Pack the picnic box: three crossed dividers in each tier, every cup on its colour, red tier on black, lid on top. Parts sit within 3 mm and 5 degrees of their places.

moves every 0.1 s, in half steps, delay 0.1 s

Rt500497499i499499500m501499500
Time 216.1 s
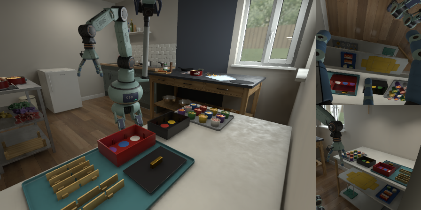C519 R396536500500600501587499549142t500418647i571541647m429541647e427435571

Rt500484492i496498501m504498501
Rt500478486i483490505m517490505
Rt500479485i483490505m517490505
Rt500483486i483490504m517490504
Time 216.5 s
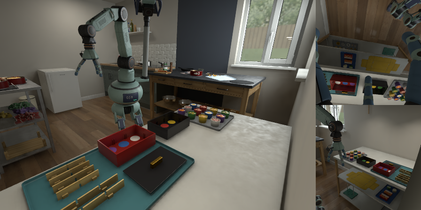C519 R396536500500600501587499549142t500400637i561535650m439535650e427435571

Rt500491492i483490502m517490502
Ri483490501m517490501
Ri483490500m517490500
Ri483490498m517490498
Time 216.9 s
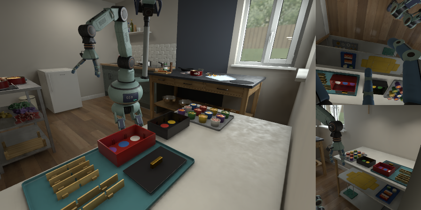C519 R396536500500600501587499549121t500389627i541523653m459523653e427435571

Ri483490497m517490497
Ri483491496m517491496
Ri485492496m515492496
hold
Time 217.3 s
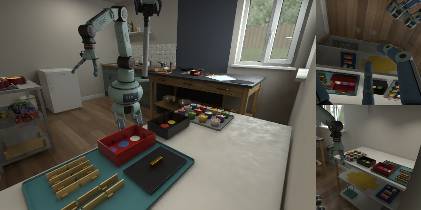C519 R396536500500600501587499549090t500389627i521512649m479512649e427435571

Ri495497498m505497498
B501499501
B504496502
B508492504
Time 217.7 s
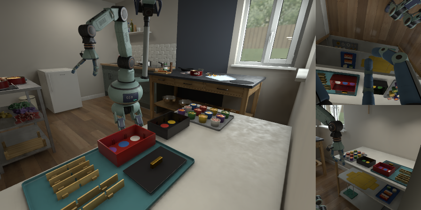C519 R396536500500600501587499549079t500389627i514508647m486508647e427435571

B512488507
B516484509
B519481511
B523478513
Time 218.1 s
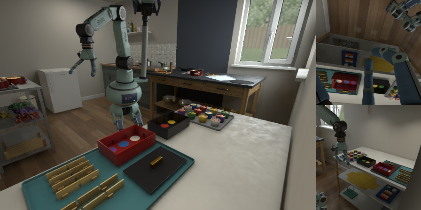C519 R396536491500600501586499551079t500389627i514508647m486508647e426435564

B526475515
B529472517
B531469518
B533467519
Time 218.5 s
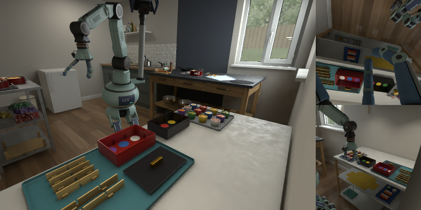C519 R397536474500600501584499555079t500389627i514508647m486508647e423435549

B535466520
B536465521
B537464522
B538463522
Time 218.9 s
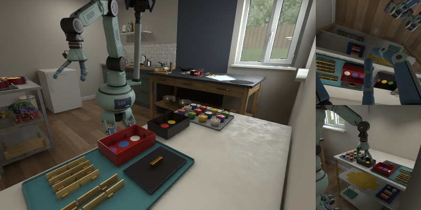C519 R399536450500600501580499560079t500389627i514508647m486508647e421435528

B539463522
B538463522
B537464521
B536465521
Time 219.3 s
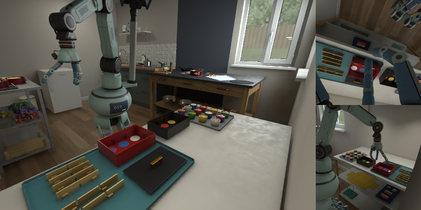C519 R404536425500600501576499565079t500389627i514508647m486508647e420435504

B535466520
B533468519
B531470518
B528472517
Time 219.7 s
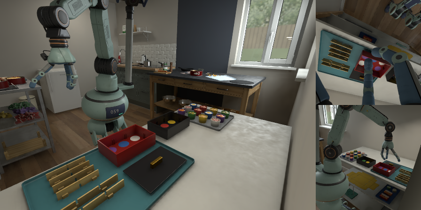C519 R409536404500600501572499570079t500389627i514508647m486508647e420435483

B525475515
B522479512
B518482510
B515485509
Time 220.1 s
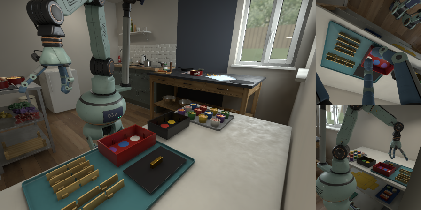C519 R413536388500600501569499573079t500389627i514508647m486508647e422435467

B511489507
B507493504
B503496502
hold
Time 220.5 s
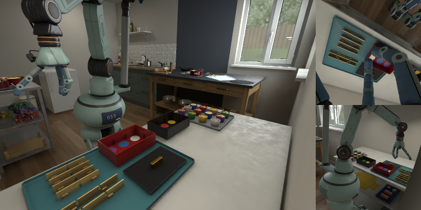C519 R416536382500600501567499574079t500389627i514508647m486508647e422435460

hold
hold
hold
hold
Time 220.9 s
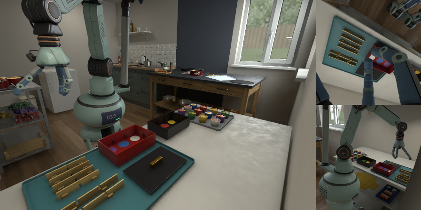C519 R415536382500600501567499574079t500389627i514508647m486508647e422435460

hold
R504518495
R510538489499500502500
R520552472
R532556458496500503500
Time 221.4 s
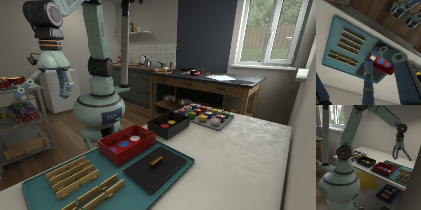C519 R416540381500600501567500574079t500389626i514508647m486508647e422436457

R544558441494500504500
R550556433494500504500
R553554428494498504500
R556550425494498504500
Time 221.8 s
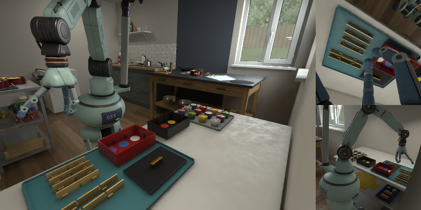C519 R425553369497600498567504574079t500389626i514508647m486508647e425443444

R556550425494500504500
R555550427492500503500
R555550427491500505500
R555554427493500505500
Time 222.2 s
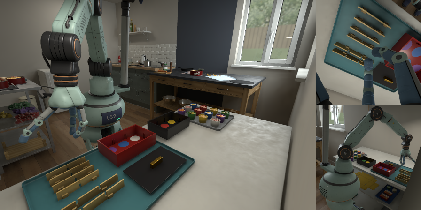C519 R438564353494600494566509574079t500389626i514508647m486508647e431454429

R551560431494498504500
R546564438494498504500
R536566448495500502500
R527566462495500502500
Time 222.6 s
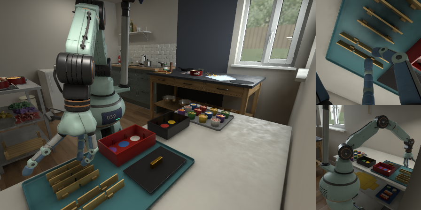C519 R449577338490599490565514575079t500389626i514508647m486508647e438470417

R515558478
R506544492496500500500
R501522498
R500506500
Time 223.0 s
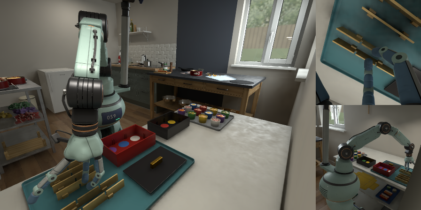C519 R453589333489599488565517574079t500389626i514508647m486508647e441480411

hold
hold
R500510500
R501518503502500501500
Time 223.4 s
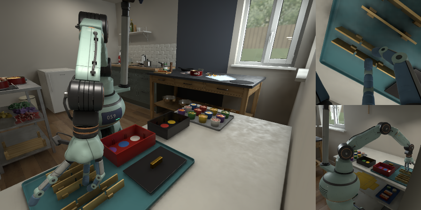C519 R453590333489599487565517574079t500389626i514508647m486508647e441481411

R501524503
R502526501
R500524500
R500520500
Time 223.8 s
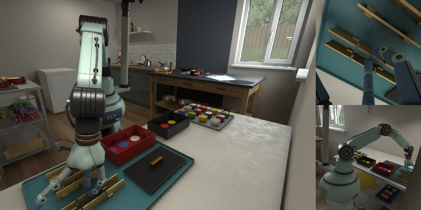C519 R453596333489599488565517574079t500389626i514508647m486508647e442484410

R500512500
hold
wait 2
Ri495497499m505497499
hold
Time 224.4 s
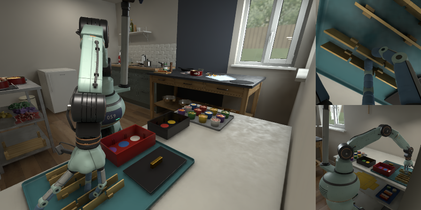C519 R453598333489599488565517574079t500389626i514508647m486508647e442485409

Ri495497498m505497498
Ri495497498m505497498
Ri494497498m506497498
Ri494497497m506497497
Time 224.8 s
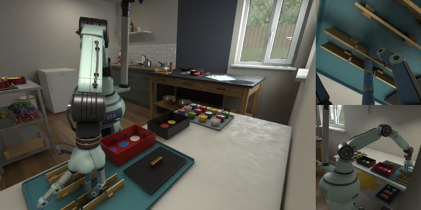C519 R453598333489599488565517574072t500389626i509505646m491505646e442485409

Ri493497497m507497497
Ri492498496m508498496
Ri492499496m508499496
Ri491501496m509501496
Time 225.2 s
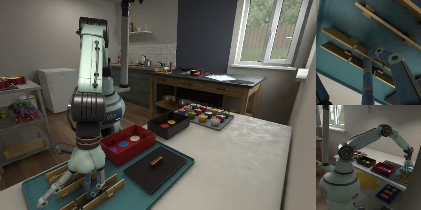C519 R453598333489599488565517574069t500389626i508503645m492503645e442485409

hold
hold
R500480500
R500458504
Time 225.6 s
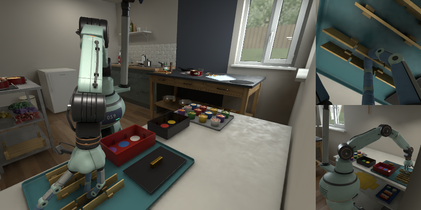C519 R453598333489599488565517574070t500389626i508504645m492504645e442485409

R507440521
R515434543
R521440568
R525452586
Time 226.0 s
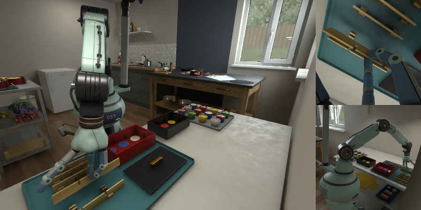C519 R455584340489599487565517574070t500389626i508504645m492504645e442475415

R529464596
R531472602
R532482604
R531488602
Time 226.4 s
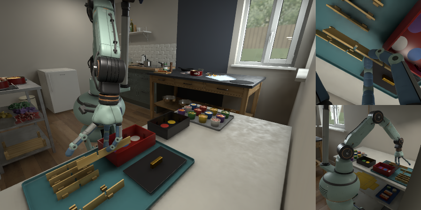C519 R461577361489598487565517574070t500389626i508504645m492504645e444459429

R531494602
R531500602
R531508593
R527514582
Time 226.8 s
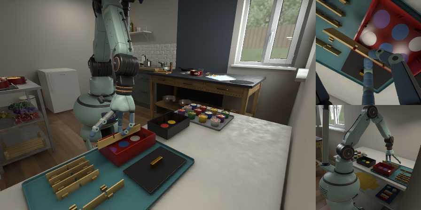C519 R468576384488598487565518574070t500389626i508504645m492504645e446450441

R519520558
R510524534
R506516516
hold
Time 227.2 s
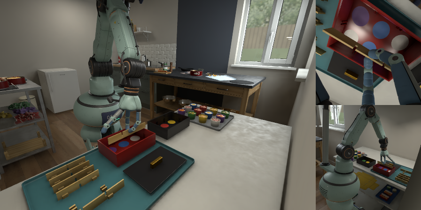C519 R471580395488598487565517574070t500389626i508504645m492504645e448449446

hold
hold
R496502500
R491502500
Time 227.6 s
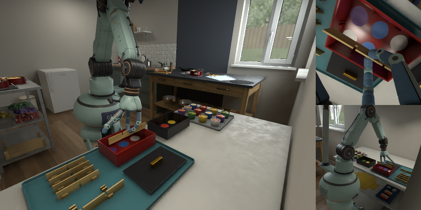C519 R471580395488599487565517574070t500389626i508504645m492504645e449449446

R491502500
R493502501502500501500
R495510502
R497518501
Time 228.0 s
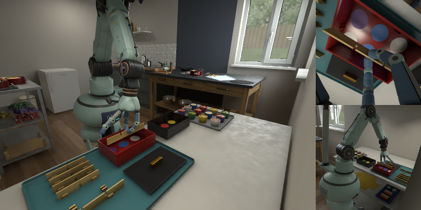C519 R469581395488599488565517574070t500389626i508504645m492504645e448449445

R500526500
R500530500
R500534500
R498534499
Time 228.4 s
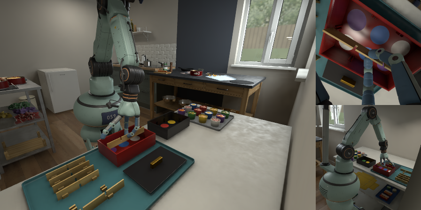C519 R469587395488599488565517574070t500389626i508504645m492504645e450451442

R500530500
R500526500
R500524500
R500518500
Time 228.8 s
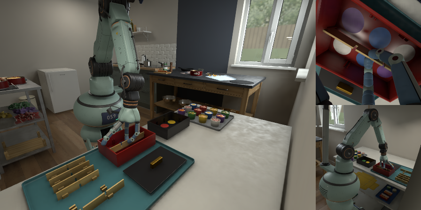C519 R469593395488599488565517574070t500389626i508504645m492504645e453455439

R500510500
hold
hold
Ri503502500m497502500
hold
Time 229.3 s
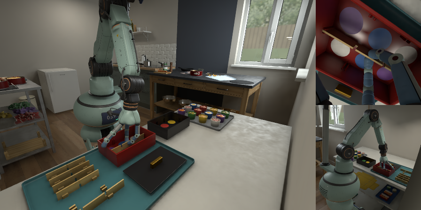C519 R469595395488599488565517574070t500389626i508504645m492504645e454457437

Ri503502500m497502500
Ri503502500m497502500
Ri504502500m496502500
Ri503502501m497502501
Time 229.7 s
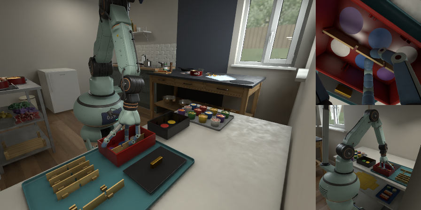C519 R469595395488599488565517574076t500389626i511507645m489507645e454457437

hold
Ri500500501m500500501
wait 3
R500482500
R498462499
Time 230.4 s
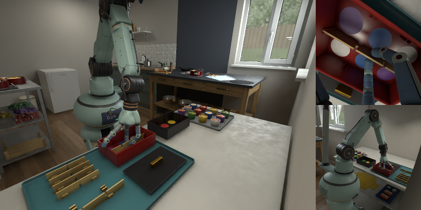C519 R469595395488599488565517574079t500389626i513508646m487508646e454457437

R487450494501500498500
R475446483
R449456467504500497500
R430472453506500496500
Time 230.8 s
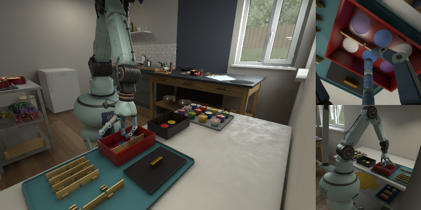C519 R465584393489599489565515574078t500389626i513508646m487508646e448451442

R418484445506500496500
R417490442505500494500
R418496445507500495500
R419502443507500495500
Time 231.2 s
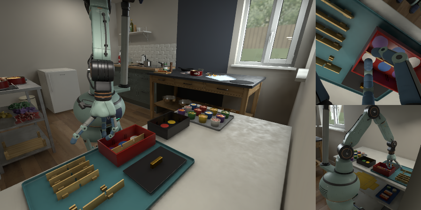C519 R448581381494600494566508575078t500389626i513508646m487508646e439450438

R418508445506500496500
R421516448504500495500
R431524454504500495500
R445532462504500497500
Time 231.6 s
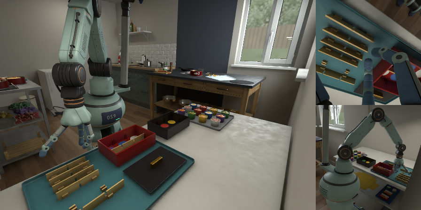C519 R431583369498600499566502575078t500389626i513508646m487508646e430455428

R467534477
R483532490500500500500
R495520496
R500508500
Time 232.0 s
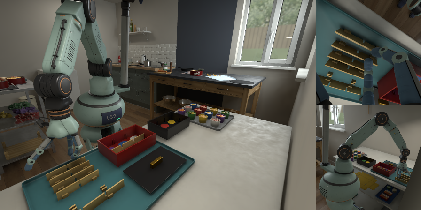C519 R424590364500600501566499575078t500389626i513508646m487508646e426461421

hold
hold
R497512496
R495528496
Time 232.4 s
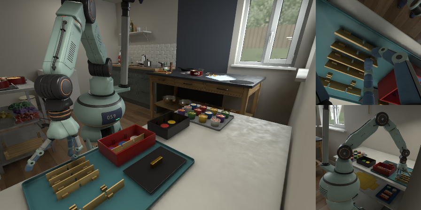C519 R424591364499600501566500575078t500389626i513508646m487508646e426462420

R497534496
R498530499
R500518500
hold
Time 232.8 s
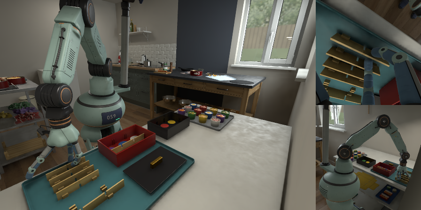C519 R424598364499600501566500575078t500389626i513508646m487508646e425466417

R500500500
hold
Ri497498500m503498500
Ri496498499m504498499
Ri495497499m505497499
Ri495497498m505497498
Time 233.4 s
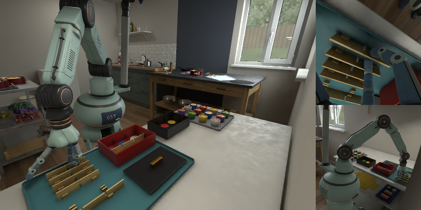C519 R424598364499600501566500575074t500389626i511506646m489506646e425466416

Ri495497498m505497498
Ri495497498m505497498
Ri494498498m506498498
Ri493499497m507499497
